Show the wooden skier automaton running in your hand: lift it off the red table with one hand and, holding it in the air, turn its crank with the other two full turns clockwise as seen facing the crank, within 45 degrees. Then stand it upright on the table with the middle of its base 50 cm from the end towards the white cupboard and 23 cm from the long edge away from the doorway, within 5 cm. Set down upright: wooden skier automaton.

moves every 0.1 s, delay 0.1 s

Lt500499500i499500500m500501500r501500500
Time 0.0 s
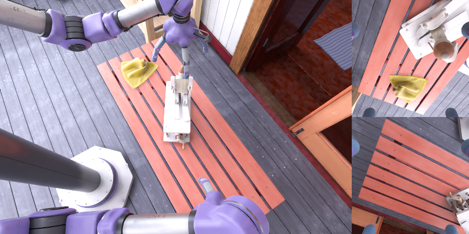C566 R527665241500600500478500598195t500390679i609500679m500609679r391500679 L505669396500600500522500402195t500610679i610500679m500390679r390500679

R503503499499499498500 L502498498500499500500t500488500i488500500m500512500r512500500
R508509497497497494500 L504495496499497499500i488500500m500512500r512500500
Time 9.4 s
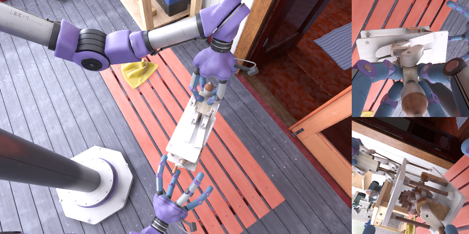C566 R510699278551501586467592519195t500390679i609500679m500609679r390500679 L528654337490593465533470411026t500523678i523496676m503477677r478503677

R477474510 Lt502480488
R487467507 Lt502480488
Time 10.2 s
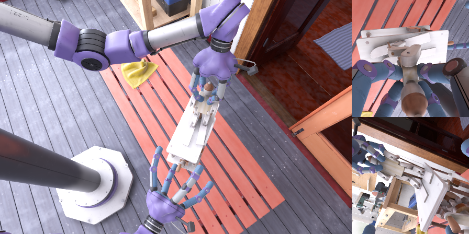C566 R508676279551501586467592519195t500390679i609500679m500610679r390500679 L528654337490593465534470411026t500523678i523495676m503477677r478503677

R532509486 Lt502480488
R527519487 Lt502480488
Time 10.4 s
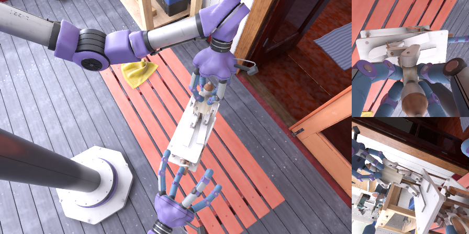C566 R517676275550500586467592519195t500390679i609500679m500610679r390500679 L528654337490593465534470411026t500523678i523495676m503477677r478503677

R520527490 Lt502480488
R510534494 Lt502480488
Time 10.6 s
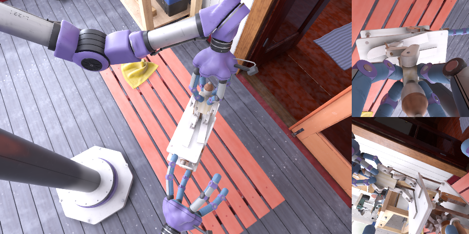C566 R522681272550500587467592519195t500390679i609500679m500610679r390500679 L528654337490593465534470411026t500523678i523495676m503477677r478503677

R501536498 Lt502480488r520484487
R490534504 Lt502480488
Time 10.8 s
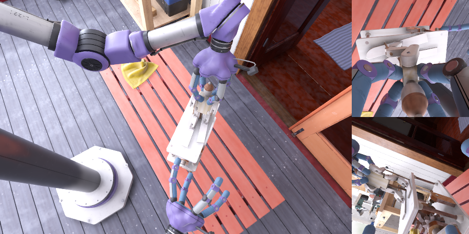C566 R524688271550500587467592520195t500390679i609500679m500610679r390500679 L528654337490593465534470411026t500523678i523495676m503477677r478503677

R481530508 Lt502480488
R473521512 Lt502480488
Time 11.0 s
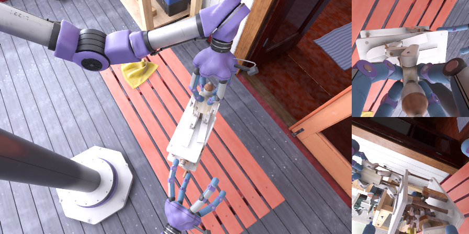C566 R521695272550500586467592520195t500390679i609500679m500610679r390500679 L528654337490593465534470411026t500523678i523495676m503477677r478503677

R469512514 Lt502480488
R467500514 Lt502480488
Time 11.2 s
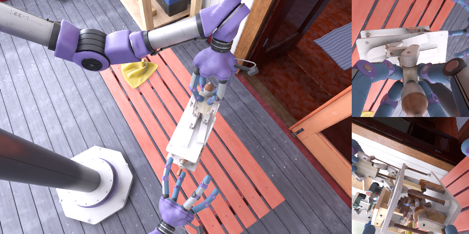C566 R515699275551500586467592519195t500390679i609500679m500610679r390500679 L528654337490593465533470411026t500523678i523495676m503477677r478503677

R469489513 Lt502480488
R474478512 Lt502480488
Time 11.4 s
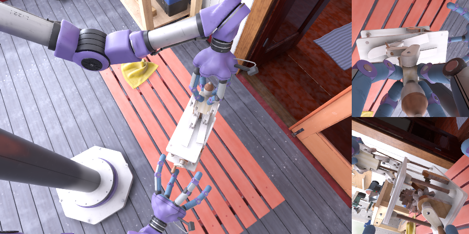C566 R508698278551501586467592519195t500390679i609500679m500610679r390500679 L528654337490593465533470411026t500523678i523495676m503477677r478503677

R481470510 Lt502480488
R491466505 Lt502480488
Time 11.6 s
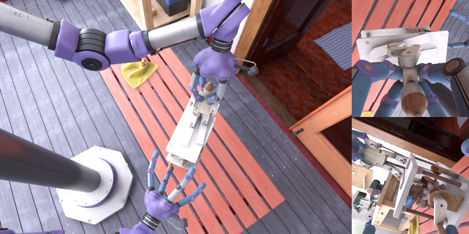C566 R504695280551501586467592519195t500390679i609500679m500610679r390500679 L528654337490593465533470411026t500523678i523495676m503477677r478503677

R501464500 Lt502480488
R512466495 Lt502481488
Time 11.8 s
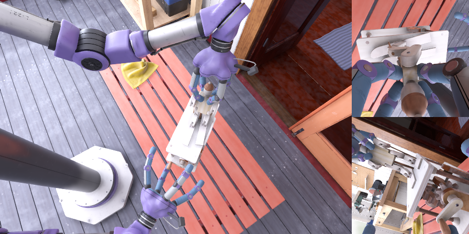C566 R502686281551501586467592519195t500390679i609500679m500610679r390500679 L528654337490593465533470411026t500523678i523495676m503477677r478503677

R520472492 Lt502481488
R528481488 Lt502481488
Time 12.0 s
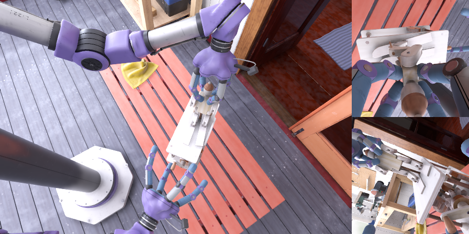C566 R504680280551501586466592519195t500390679i609500679m500610679r390500679 L528654337490593465534470411026t500523678i523495676m503477677r478503677

R532490486 Lt502481488
R532502485 Lt502481488
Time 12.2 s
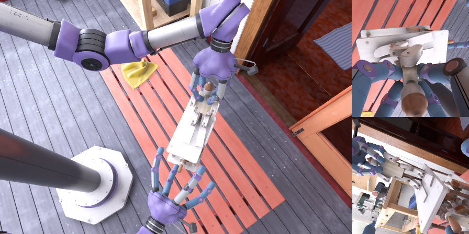C566 R510676278551501586467592519195t500390679i609500679m500610679r390500679 L528654337490593465534470411026t500523678i523495676m503477677r478503677

R530513486 Lt502481488
R524523489 Lt502481488
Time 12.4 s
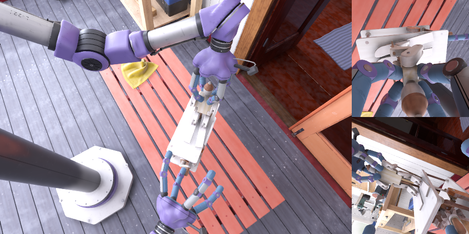C566 R518677274550500587467592519195t500390679i609500679m500610679r390500679 L528654337490593465534470411026t500523678i523495676m503477677r478503677

R517530492 Lt502481488
R507531496 Lt502481488
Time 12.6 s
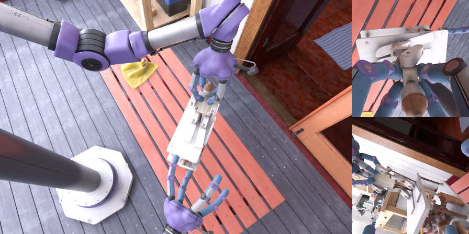C566 R523682272550500587467592519195t500390679i609500679m500610679r390500679 L528654337490593465534470411026t500523678i523495676m503477677r478503677

R499528499 Lt502481488
R494521502 Lt502480488
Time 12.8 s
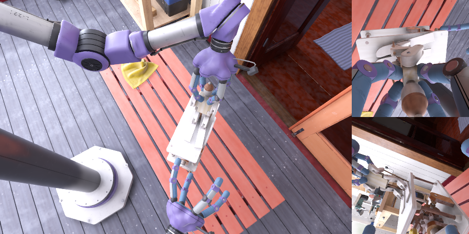C566 R524688271550500586467592520195t500390679i609500679m500610679r390500679 L528654337490593465534470411026t500523678i523495676m503477677r478503677

R494513503 Lt502480488
R496505502 Lt502481488
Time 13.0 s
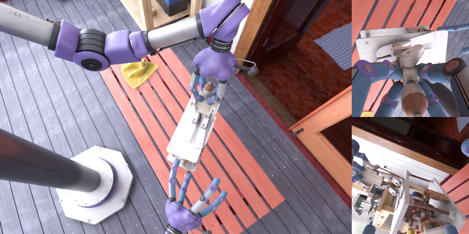C566 R523693272550500586467592519195t500390679i609500679m500610679r390500679 L528654337490593465534470411026t500523678i523495676m503477677r478503677

Lt502481488
Lt502480488
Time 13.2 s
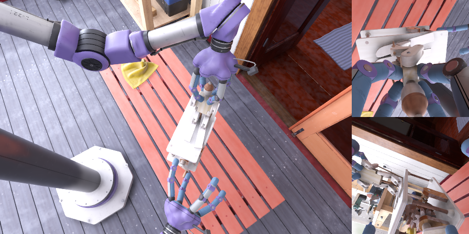C566 R522693272551500586467592519195t500390679i609500679m500610679r390500679 L528654337490593465534470411026t500523678i523495676m503477677r478503677

R500500500 Lt502480488
R499500498 Lt502481488
R492500486 Lt502481488
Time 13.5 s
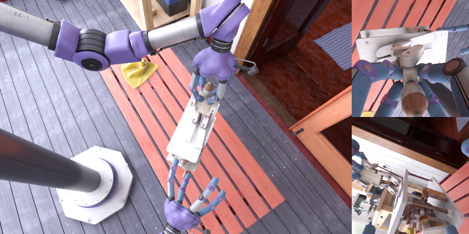C566 R522693272551500586467592519195t500390679i609500679m500610679r390500679 L528654337490593465534470411026t500523678i523495676m503477677r478503677

R483501472 L499498501t502481488
R476503461497500499500 L497505502498499501500t502480488
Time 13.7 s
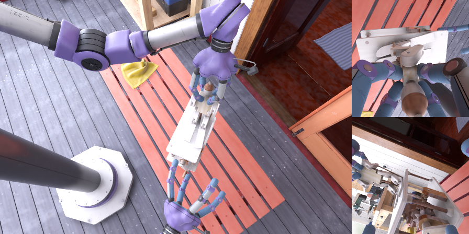C566 R522693271551500586467592519195t500390679i609500679m500610679r390500679 L528654337490593465534470411026t500523678i523495676m503477677r478503677

R475503460496500498500 L495514504499498501500t502481488
R480503469496499499500 L492527507500496502500t502481488
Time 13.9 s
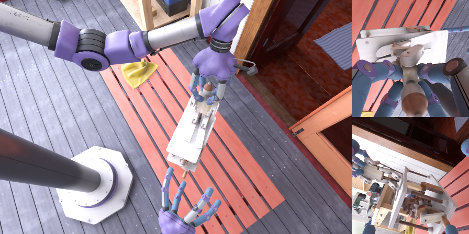C566 R516694262551502586467593517195t500390679i609500679m500610679r390500679 L527655337490593465534470411026t500523678i523495676m503477677r478503677

R488503481497499499500 L490537509500495503500t502481488
R495501492 L491542509500495503500t502481488
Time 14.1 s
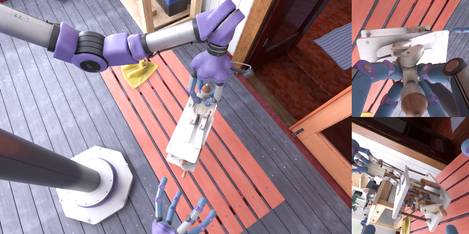C566 R511695254551504586468594514195t500390679i609500679m500610679r390500679 L526661339491594466536471411026t500523678i523495676m503477677r478503677

L493540507500497502500t502481488
L496533503499498501500t502481488
